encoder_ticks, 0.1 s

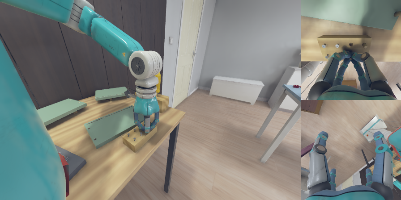R joints 9 147 4 83 -33 105 92, 305 -457 530, 0 0 -100, 0 100 0, 126, tips 0 -73 123, 72 0 123, 0 72 123, -72 0 123. L joints 75 69 -100 128 -108 63 130, 329 279 44, -1 1 -100, 61 79 0, 3, tips 0 7 123, 8 0 123, 0 -9 123, -8 0 123. Torso joints 445. Base. Head 46 26. Camera 141 66 290, 63 65 -43, 72 -70 0
2150,3718,2090,2998,1667,3239,3096,126,0,-73,123,72,0,123,0,72,123,-72,0,123,2900,2838,914,3503,814,2760,3528,3,0,7,123,8,0,123,0,-9,123,-8,0,123,445,0,0,2048,2569,2340

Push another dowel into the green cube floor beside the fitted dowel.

2151,3718,2089,2998,1667,3239,3096,126,0,-73,123,72,0,123,0,72,123,-72,0,123,2908,2845,919,3510,827,2767,3525,0,0,-4,116,-8,0,113,0,8,113,7,0,113,445,0,0,2048,2568,2340
